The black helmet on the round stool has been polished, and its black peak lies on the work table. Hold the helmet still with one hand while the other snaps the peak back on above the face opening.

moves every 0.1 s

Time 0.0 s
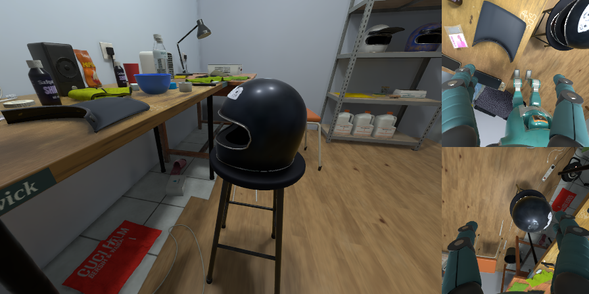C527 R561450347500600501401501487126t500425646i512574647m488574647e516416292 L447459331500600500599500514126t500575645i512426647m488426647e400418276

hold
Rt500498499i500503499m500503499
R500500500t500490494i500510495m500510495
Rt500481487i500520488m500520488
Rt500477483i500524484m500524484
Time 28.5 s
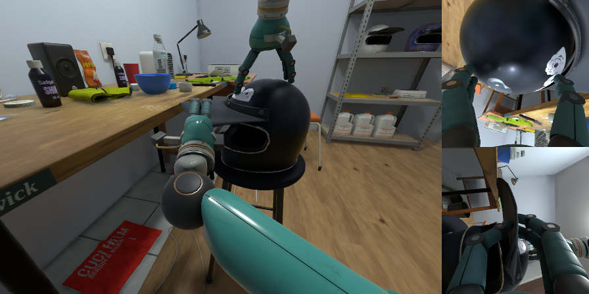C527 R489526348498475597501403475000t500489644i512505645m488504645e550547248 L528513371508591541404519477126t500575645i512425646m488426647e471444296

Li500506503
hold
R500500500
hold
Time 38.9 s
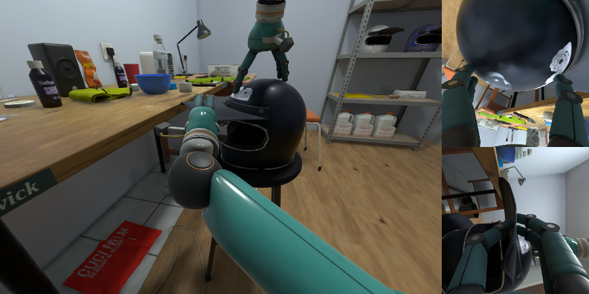C527 R491526352497484599505401484000t500489644i512505645m488504645e548547247 L526513379504591542407519468126t500575646i512425646m488426647e482458293

R501501501 L498503500i500507503
L496503499501501496500i500508503
L493503496502501493500
R500502500 L490504493503502490500
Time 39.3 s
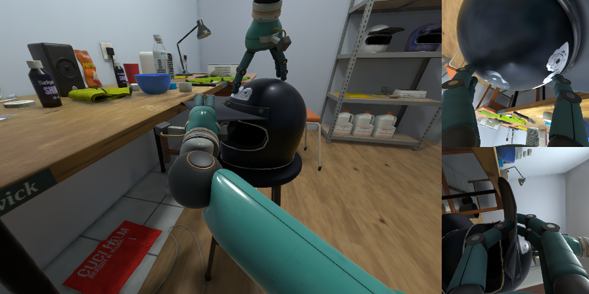C527 R491525352497484599505401484000t500489644i512505645m488504645e548547247 L525512378508590543408523469126t500573647i512427647m488426647e472449296

L490505492503502488500
L493505492502502489500t500501500e469478503
L495505494501502492500t500501499e484484500
L498506496500501495500t500502499i500499500e493491499
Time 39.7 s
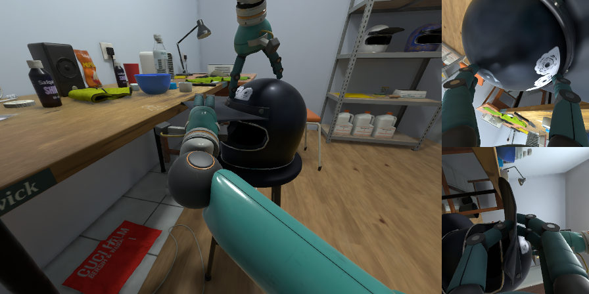C527 R491525352497484599505401484000t500489644i512505645m488504645e548547247 L522513375521586546411537473126t500573646i512431648m488426647e460438298

Li500496499
L500504499t500502499
Li500497499
Li500498499
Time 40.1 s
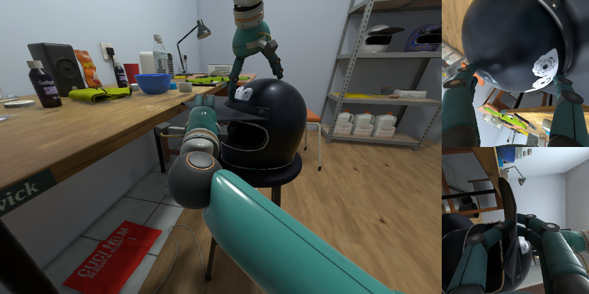C527 R491526352497484599505401484000t500489644i512505645m488504645e548547246 L522514375523586546411538473126t500575646i512427648m488426647e460438298

L498503499
L496503498
L496504498
L498505499500500499500t500503499
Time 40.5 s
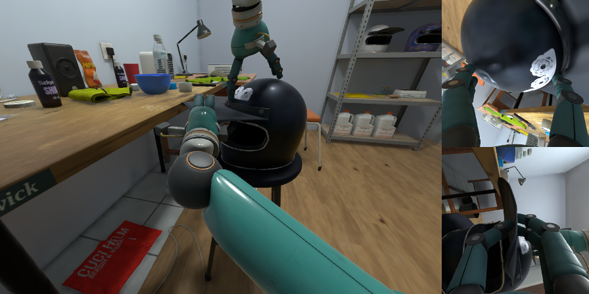C527 R491526352497484599505401484000t500489644i512505645m488504645e548547246 L521514374523586546411538474126t500573646i512426647m488426647e459437297

L499506500
L499507500500499498500t500505499e500500500
L499508500t500505498e501500500
Le498501500
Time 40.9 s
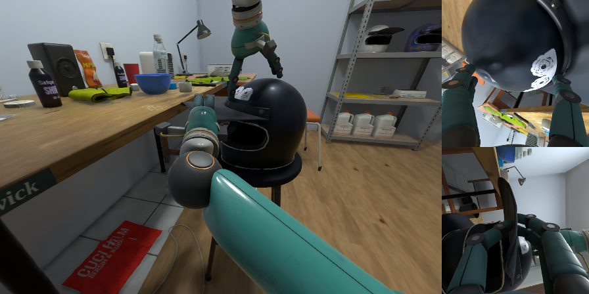C527 R491525352497484599505401484000t500489644i512505645m488504645e548547247 L521514374523585547412539473126t500574647i512426647m488426647e460436297

hold
Lt500505498
Lt500505498
L499506499499500500500t500506498
L498504499498500501500
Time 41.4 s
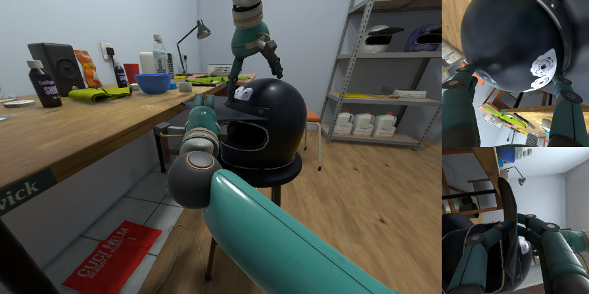C527 R490525352497484599505401484000t500489644i512505645m488504645e548547247 L521514374522586546411537473126t500573646i512426647m488426647e460437297

Rt500527484m500475484 L498503499t500507497
L496503498
L496505499t500507496
L497507499500500499500
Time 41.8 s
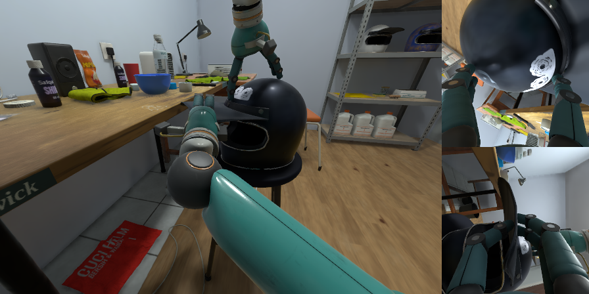C527 R490525352497484599505401484000t500489644i512505645m488504645e548547246 L521514374522586546411537473126t500573646i512426647m488426647e460437297

L498508500500500498500t500508496
L498509500
L498510500500499498500t500508497
L497511500
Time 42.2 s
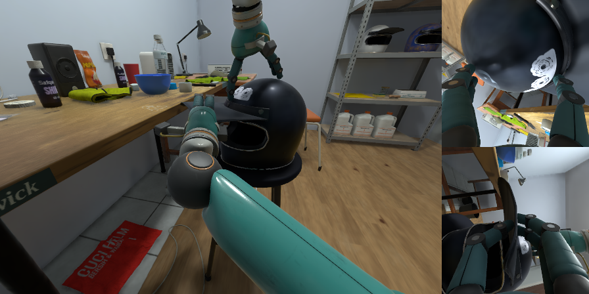C527 R490525352497484599505401484000t500489644i512505645m488504645e548547247 L521514374523586547411538473126t500575645i512426647m488426647e460436297

L497511500499500497500
hold
hold
L498513500t500508496
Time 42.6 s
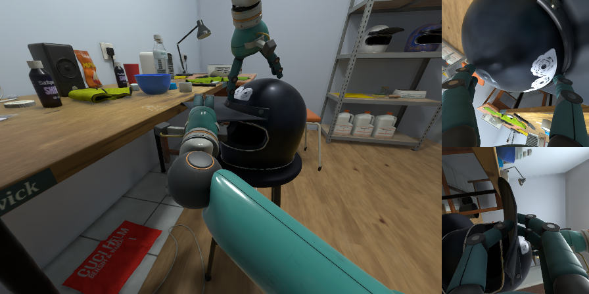C527 R490525352497484599505401484000t500489644i512505645m488504645e548547247 L521514374523586546412539473126t500575646i512426647m488426647e459437297

L498514500500500497500
L498515500500500496500
L497516501
L497517501500500496500e498503502
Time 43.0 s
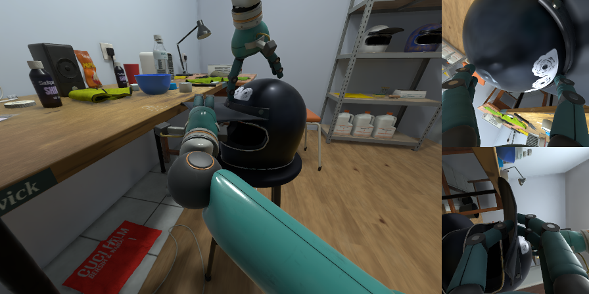C527 R490526352497484599505401484000t500489644i512505645m488504645e548547247 L522514375524585547412539473126t500576645i512426647m488426647e459437298

L497517501500500495500t500506498
hold
L497517500t500505498
hold
hold
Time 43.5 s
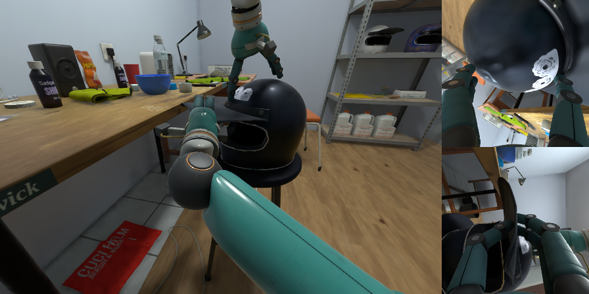C527 R491526352497484599505401484000t500489644i512505645m488504645e548547247 L522514375524585547412540473126t500576645i512426647m488426647e460436297

L497515500499500498500t500505498
L498512500498500500500
L500509500498500502500
L501506500498500503500
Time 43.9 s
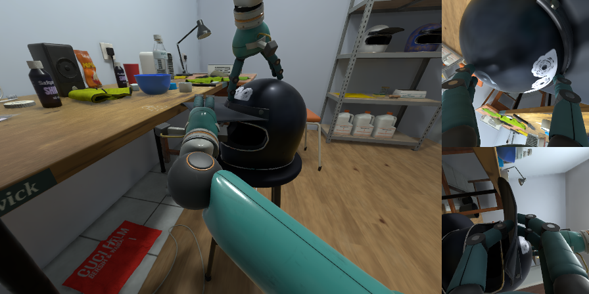C527 R491526352497484599505401484000t500489644i512505645m488504645e548547246 L522514375521587545411535472126t500575646i512425646m488426647e462438297

L503505501498500504500t500506497
L506505501498500504500t500497501i500503501
R500500501 L505506501498500503500t500495502
R500499501
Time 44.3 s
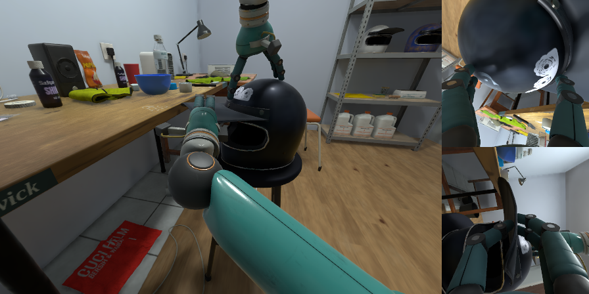C527 R491526352497484599504401484000t500489644i512505645m488504645e549547247 L523514375518589543409532472126t500578645i512426646m488426647e465440297

R500498501 Li500501501
R499497500
L501507499499499503500
hold
